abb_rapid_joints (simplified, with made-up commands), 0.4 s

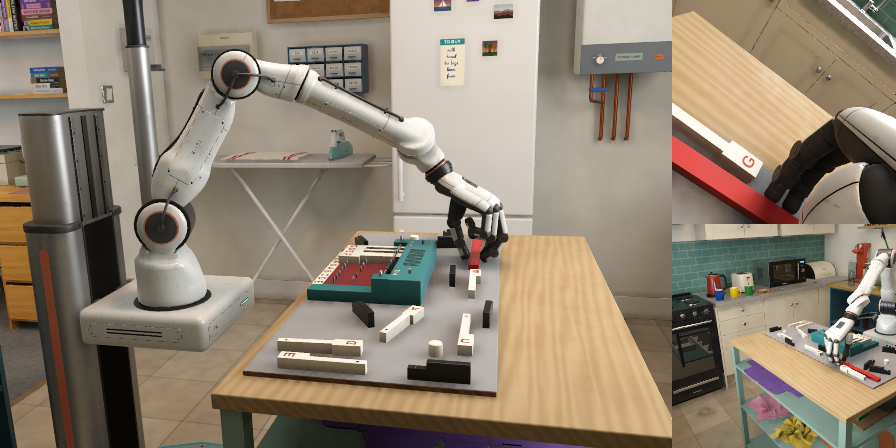R joints -19 23 94 -33 34 29, 720 209 30, 0 1 -100, 100 0 0, 21, tips 22 44 176, 34 86 178, 9 88 178, -14 57 94, -30 55 85. Torso joints 409. Base. Camera 766 -1240 434, -24 94 -22, 97 24 -3
MoveAbsJ [-19.5,23.3,94.4,-32.8,33.6,29.1], v10, fine, tool0;
g_MoveTo 21.4;
Set_thumb [21.5,44.4,176.4];
Set_index [33.9,86.2,178.1];
Set_middle [9.0,87.8,178.1];
Set_ring [-13.8,56.9,94.1];
Set_little [-30.4,55.4,84.7];
Set_torso [408.7];
Set_base [0.0,0.0,0.0];

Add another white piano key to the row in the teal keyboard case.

MoveAbsJ [-20.9,21.6,96.4,-37.8,35.6,36.2], v50, fine, tool0;
g_MoveTo 1.7;
Set_thumb [23.5,68.5,169.0];
Set_index [31.6,74.3,173.6];
Set_middle [8.0,75.9,173.0];
Set_ring [-13.8,57.1,87.6];
Set_little [-29.2,56.9,78.6];
Set_base [-0.1,0.1,0.0];
